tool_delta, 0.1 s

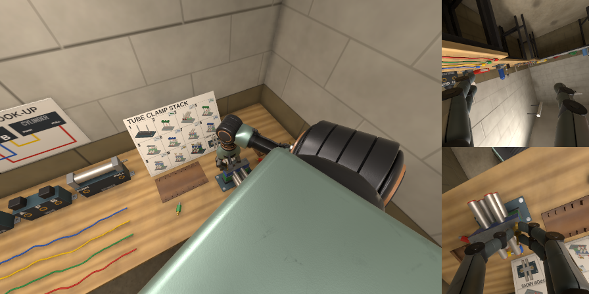R 29 681 394, 0 100 -1, -99 0 -13, 5, tips 0 -11 145, 12 11 147, -12 11 146. L -525 691 -271, -95 29 -10, 1 -30 -95, 126, tips 0 75 145, 12 -74 147, -12 -74 147. Base. Head -47 54. Camera 824, 0 81 59, 100 0 0

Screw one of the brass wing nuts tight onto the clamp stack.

R499499502499499500495t500512494i500490496m500491496 L500500500500500500500 B500500500
